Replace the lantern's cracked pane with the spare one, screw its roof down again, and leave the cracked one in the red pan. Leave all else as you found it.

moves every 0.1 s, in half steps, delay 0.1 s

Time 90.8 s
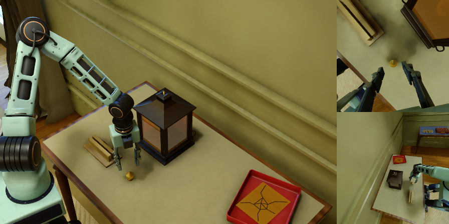C542 R460799514500600500594500533056e396670531

R500500500
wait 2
R500508500500500500496
R500516500
R501530498e519512507
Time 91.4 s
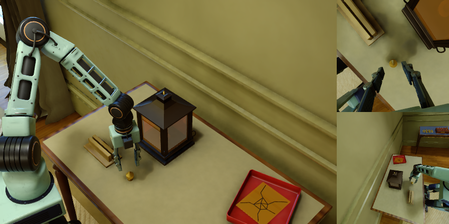C542 R460800514500600500594500534052e397672532

R501540498e526518511
R502548499e529526516
R502546499e527528516
R501538498e522522512
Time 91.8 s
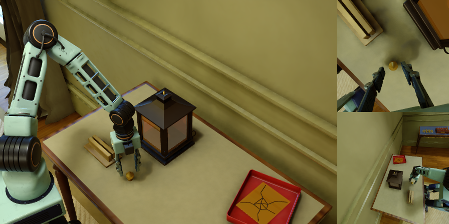C542 R460808514500600500594500534052e402675535

R501530498e518518509
R500520500e511512507
R500510500e503506503
hold
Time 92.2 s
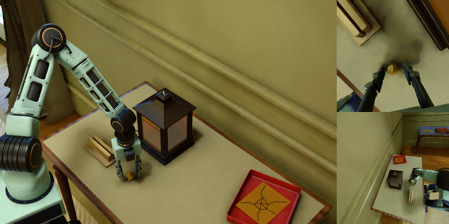C542 R460815513500600500594500534052e406680537

hold
R500500500500500500467
hold
hold
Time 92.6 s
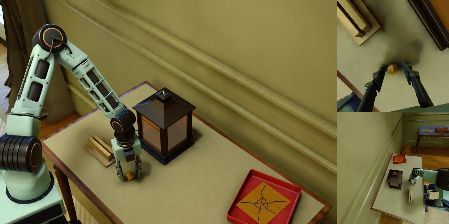C542 R460815513500600500594500534050e406680537

hold
hold
hold
hold
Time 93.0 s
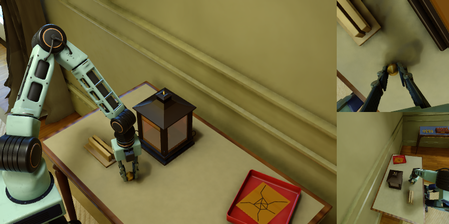C542 R460815513500600500594500534029e406680537

hold
R500492500
R502480501500496500500
R501460502500490500500
R503442505500482500500
R506424510500474500500e465452470
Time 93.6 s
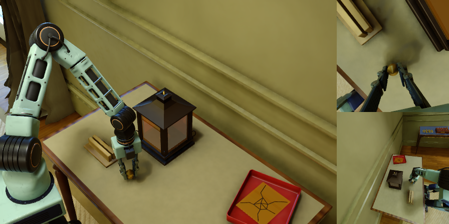C542 R461811514500600500593500537029e404677536

R511414513498468499500e463448463
R514412518498464499500
R515412521500464500500
R516414523500464500500
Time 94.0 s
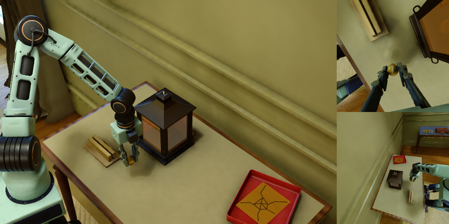C542 R463793517500600500582500558029e395666528

R521414529500464500500e480470468
R523418531498464499500e488474470
R524418532498464499500e493476471
R524418534500464500500
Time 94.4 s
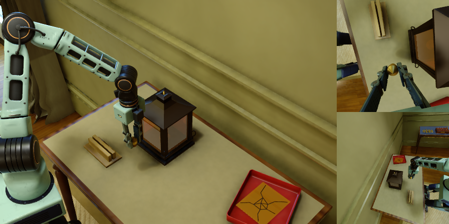C542 R467774522500600500563500578029e390659521

R527418538499464502500
R528422541500464500500
R531424544500464500500e517490484
R533426544500464500500
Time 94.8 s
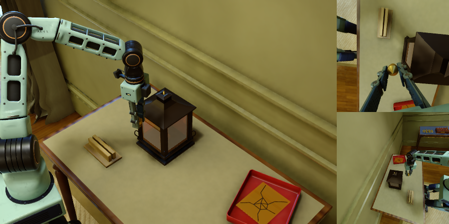C542 R472757531500600499540501592029e391656516

R536430549502464501500e525508509
R537436554502466501500e527520524
R538442556500464500500
R544454560500464500500
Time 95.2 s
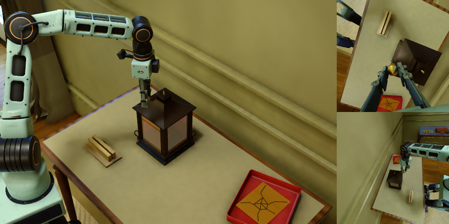C542 R480741541500600500514500599029e396658518

R547466563502466499500
R542490559502468499500e545538531
R535510553502470499500e540542534
R525520538500476500500e529530523
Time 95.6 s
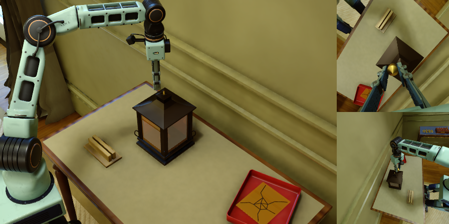C542 R489734554500600499488501599029e407665524

R515520521500486500500e516514509
R506510508502494499500e504504501
hold
hold
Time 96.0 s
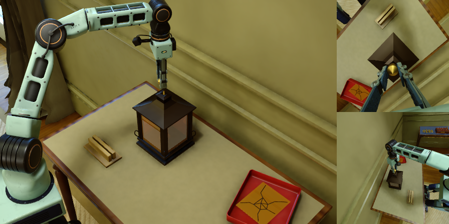C542 R493738560500600500476500597029e411669527

hold
R501500498
R502504499
R504508499
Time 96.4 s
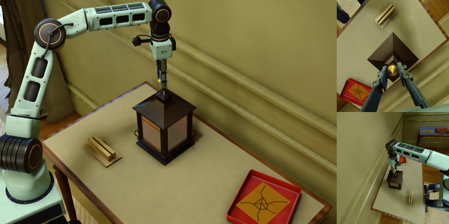C542 R493738560500600500476500597029e411669527

R504510501
R502510501
R502510499
R502510499
